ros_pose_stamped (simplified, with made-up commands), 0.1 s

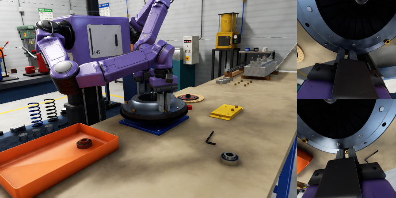R 500 -46 93, 0 1 -100, 49 87 1, 16. L 306 60 93, 0 0 -100, -49 -87 0, 16. Base. Camera 983 -680 361, -64 72 -28, 76 65 -5
right_pose: {position: {x: 0.5003, y: -0.0456, z: 0.0930}, orientation: {x: 0.251, y: 0.968, z: 0.003, w: 0.001}}
right_gripper: {position: 0.0156}
left_pose: {position: {x: 0.3064, y: 0.0605, z: 0.0926}, orientation: {x: 0.968, y: -0.252, z: -0.002, w: 0.001}}
left_gripper: {position: 0.0157}
base: {forward: 0.0000, left: 0.0000, turn_left: 0.000}

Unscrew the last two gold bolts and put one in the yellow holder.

right_pose: {position: {x: 0.5277, y: -0.0567, z: 0.0929}, orientation: {x: 0.251, y: 0.968, z: 0.002, w: 0.000}}
right_gripper: {position: 0.0154}
left_pose: {position: {x: 0.2792, y: 0.0715, z: 0.0925}, orientation: {x: 0.968, y: -0.251, z: -0.001, w: 0.000}}
left_gripper: {position: 0.0154}
base: {forward: 0.0000, left: 0.0000, turn_left: -0.001}
